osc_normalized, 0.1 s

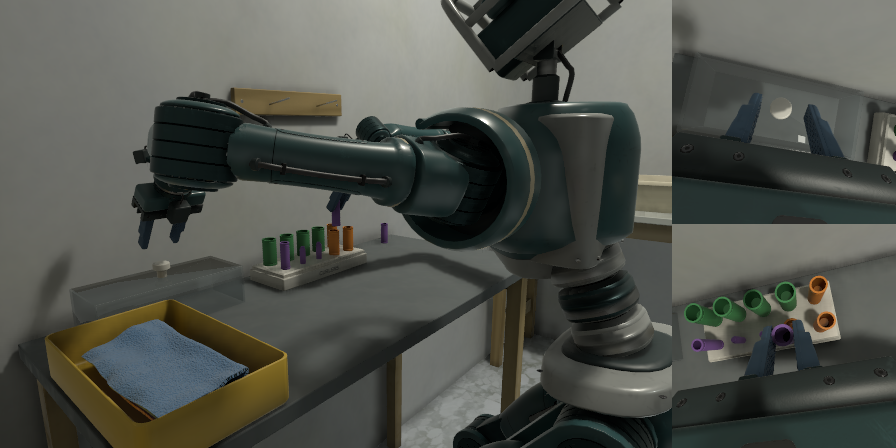R 532 -53 169, 57 0 -82, 2 -100 1, 21. L 581 376 157, 57 1 -82, 1 -100 0, 50. Base. Camera -237 741 345, 68 -70 -20, -72 -69 -2

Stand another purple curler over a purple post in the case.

[0.012, 0.073, 0.003, 0.000, 0.000, 0.000, 0.70, 0.000, 0.000, 0.000, 0.000, 0.000, 0.000, 0.08, 0.000, 0.000, 0.000]
